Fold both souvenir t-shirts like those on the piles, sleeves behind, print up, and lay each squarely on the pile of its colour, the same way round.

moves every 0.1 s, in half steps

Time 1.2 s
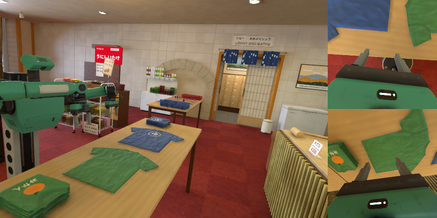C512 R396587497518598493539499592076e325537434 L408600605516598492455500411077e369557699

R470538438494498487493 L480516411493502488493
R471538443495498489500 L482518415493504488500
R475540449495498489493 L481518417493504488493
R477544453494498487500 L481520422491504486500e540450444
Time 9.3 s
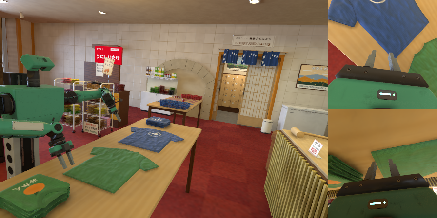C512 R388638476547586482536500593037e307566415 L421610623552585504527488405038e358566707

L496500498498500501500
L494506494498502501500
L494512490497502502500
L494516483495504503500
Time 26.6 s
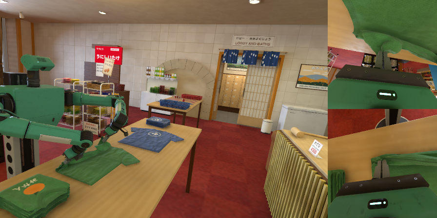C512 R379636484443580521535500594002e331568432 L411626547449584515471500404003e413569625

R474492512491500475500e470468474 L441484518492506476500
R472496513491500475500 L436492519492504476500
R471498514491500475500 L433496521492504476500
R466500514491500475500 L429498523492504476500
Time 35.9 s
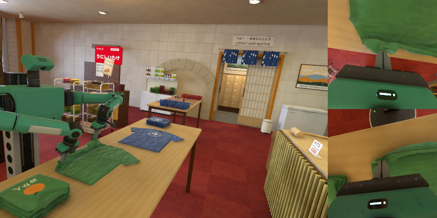C512 R373636486461591515535500594002e322560425 L396624551468594512465500406003e411564637

R529498489507500519500 L555502479505498516500
R526500488507500519500e533514526 L554508480506496517500
R526502488507500519500 L555514482506494517500
R524506490507500519500 L553520483506492517500
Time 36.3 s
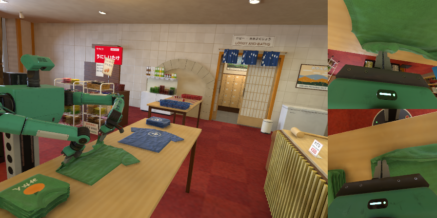C512 R380636484448583520535499594002e329564430 L409627546455588515468500405003e413567629

R521508489507500522500 L552522481506492517500
R520508490506500520500 L548526482506494517500
R518510491507500519500 L546526483506494517500
R518512491507500519500 L544532484506494517500
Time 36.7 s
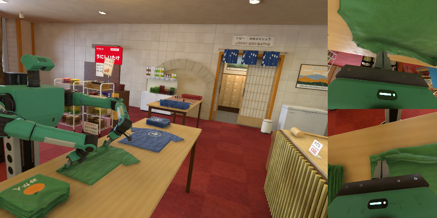C512 R385639482436573524535500594002e335570436 L420632543442580516473500404003e413573618

R516514492506500517500 L543534485503494517500e497532436
R515512493505500516500 L536534486504494514500e494530438
R510512494504500514500 L530530488503494512500e491530442
R507508496504500510500 L521526492504496510500
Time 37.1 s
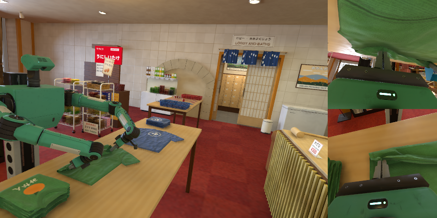C512 R388642480428564527535500594002e341576443 L428640540432572515477500403003e412580606

R502506499503500508500 L513518494502496506500
L503508498501498502500
R498500501
hold
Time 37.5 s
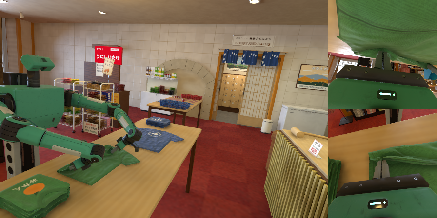C512 R389642480426562528535500594002e342578445 L429642539431571515478500402003e411582603

hold
hold
hold
hold
hold
hold
hold
hold
hold
hold
L498498501
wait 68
R497498499500500500514 L498498501500500500513
hold
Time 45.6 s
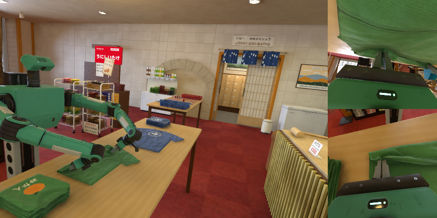C512 R389642480426562528535500594008e342578445 L430642539431571515478500402015e411582602

hold
hold
R497498502500500500514 L496498500500500500515
hold
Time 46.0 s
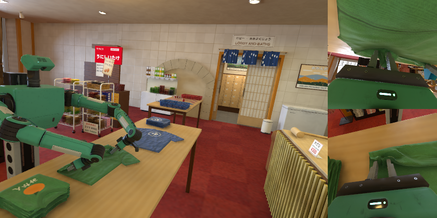C512 R388642480426562528535500594030e342578445 L430642539431571515478500402031e411582602

R498498501 L498496501
R500494500501500497500 L500492500499500498500
R503488498498500494500 L502486499498500494500
R507480496496500490500 L506480498497502492500
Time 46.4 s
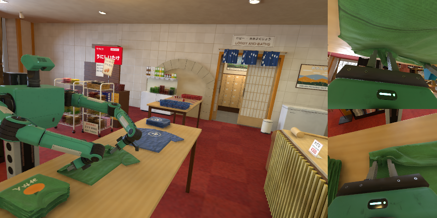C512 R389641479427563527535500594030e342577445 L430641539432572515478500402031e412581603

R510476496495500489505 L508474497498502489504
R515472493495500484500 L513472494496502486500
R520470490494500483500 L517468494497502483500
R526470488494500483500 L522470493495502482500
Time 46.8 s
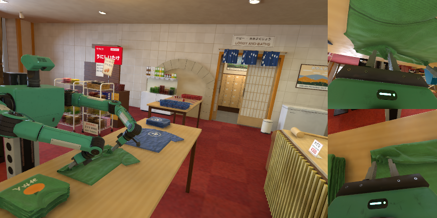C512 R393636478435572525535500594035e341572443 L433635538440579514477500403035e412576604

R529476486493500481503e507474507 L524478492495504482503
R533484484491500478500e503472505 L528484492493504478500
R534490483490500473500 L529490489492504476500
R539492480488500470500 L534492490492504472500
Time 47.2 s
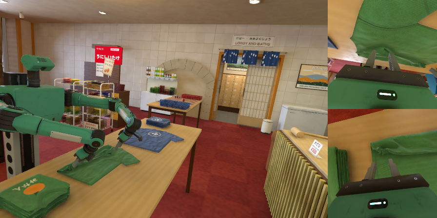C512 R400632475447583520535500594038e340566442 L440632536453588512474499403038e412571605

R543494475486500466500 L539494490491504470500e500476500
R550492474488500465500 L544494491491504470500
R550494471488500465500 L546494490490504469500
R550494471488500465500 L544496491490504469500
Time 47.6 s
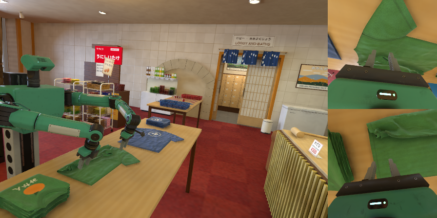C512 R411631469470595512535500594038e338561441 L449631534474596507471499404038e413567607

R550494474488500465500 L543496489491504470500
R544498477487500468500 L539498490492504472500
R541504479489500471500 L537504491493504474500
R537514479490500473500 L535514492492504476500
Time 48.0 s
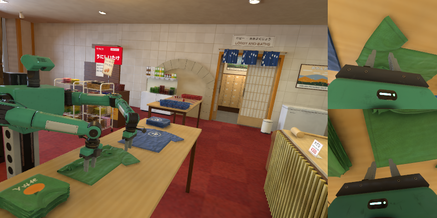C512 R421631464493600503535500594038e336559439 L458631532495600502468500405038e413565609

R533522481491500475500 L531524492491504478500
R528524485492500479500e500508500 L525526494493504481500
R521522489494500483500e504506502 L520524494495502484500
R516516495496500486500e500508500 L514518496495502489500
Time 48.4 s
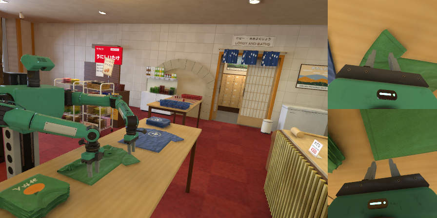C512 R428636460509600497535500594038e336560437 L465637530509600497465500406038e413567611

R508512495496500490500 L508512497497502492500
R503506498497500495500 L504506500
L500502500499500498500
L498498501
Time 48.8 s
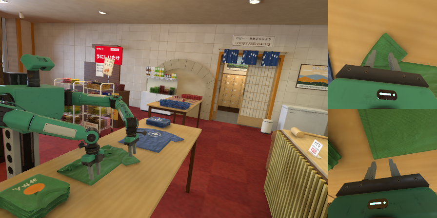C512 R430639459513599495535500594038e335560437 L466639530513599495465500406038e413568611

hold
hold
hold
R497508499500500500497 L497508502500500500497
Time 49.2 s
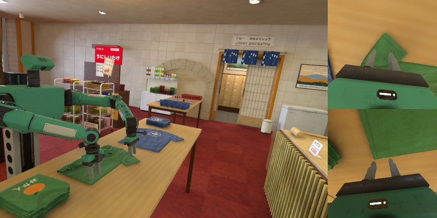C512 R430639459513599495535500594036e335560437 L466639530513599495465500406038e413568611

R497518499 L497520502
R497522499 L497524502
R497518499 L497520502e500510493
R496514500 L497514502e501508490
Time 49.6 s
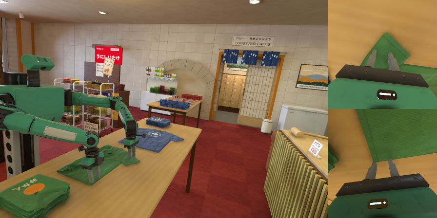C512 R429643459513599495535500594035e336563437 L466644530513599495465500406035e413570611

R497512502 L497510502e501508490
R498510501 L498510501
R498508501 L498508501
R498506501 L497508499
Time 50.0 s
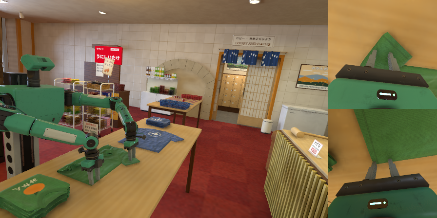C512 R429646459513599495535500594035e336564437 L466647530513599495465500406035e413571611

R498504501500500500497 L497504499500500500497
R498502501 L498502501
hold
hold
L497502502
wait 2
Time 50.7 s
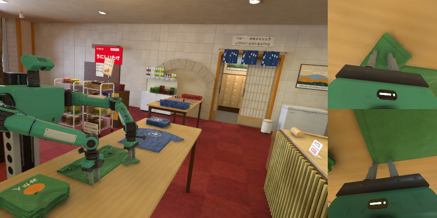C512 R429646459513599495535500594032e336565438 L466647530513599495465500406032e413571611

R498502504500500500493 L497502499500500500494
R499502506500500500490 L496504498500500500490
R499502506502500499493 L495504496
R500502504502500499490 L495504496500500500490
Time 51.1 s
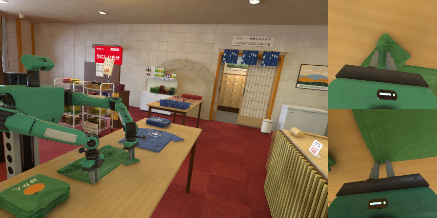C512 R429646460513599495535500594019e336565438 L466647530513599495465500406022e413571611

R502502506 L497504495500500500490
R501502509500500500495 L497504495500500500496
R500502507 L495504496
R500502507500500500495 L495504496500500500495
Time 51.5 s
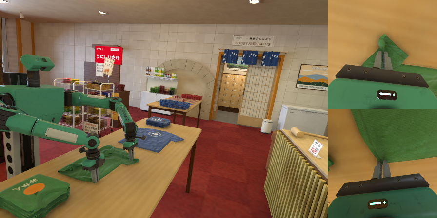C512 R430646461513599495535500594005e337565438 L465647528513599495465500406006e413572610

R500502507 L495504496
R502502506 L495504496
R500502504
hold
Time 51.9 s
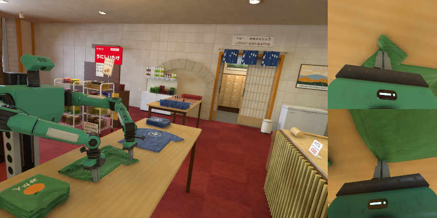C512 R430646462513599495535500594003e338565439 L465647527513599495465500406003e413572609

L497504499
hold
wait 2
R498498501499500498500 L497496502499500498500
R497490502500500496500 L492484503500500496500
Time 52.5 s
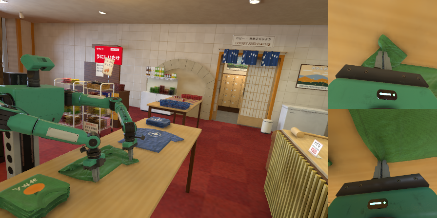C512 R430646462514599495535500594003e338565439 L464646527514599495465500406003e413572609

R492480503498500494500 L487468506498500494500
R488472503497500492500 L481454507497498492500
R484468505496500490500 L476450508496500490500e501468523
R483468506495500489500 L470454509496500490500
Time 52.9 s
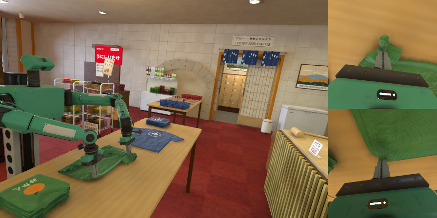C512 R428640463520598493535500594003e334560436 L460637529520598493465500406003e413566615

R478472507495500489500 L465456512495500489500
R473474510495500489500 L459460517494500487500
R470478512494500487500 L454468517494500487500
R470482512496500486500 L454476517494500487500
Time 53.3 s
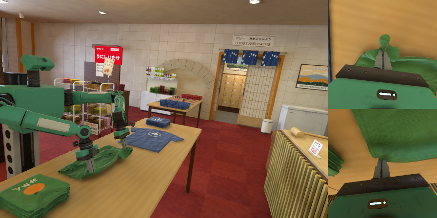C512 R423635465530595489535500594003e329555431 L451630532529595488465500406003e412560625

R471488511496500486500 L454484517496500486500e495480529
R473490510495500489500e481482488 L456486516497500488500
R476494508496500490500 L465490512496500490500
R483496506497500492500 L476496510497500495500
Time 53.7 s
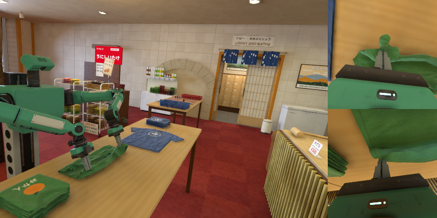C512 R418634467538592487535499594003e324551428 L443628535537592486465500406003e411556631

L487500506
hold
hold
hold
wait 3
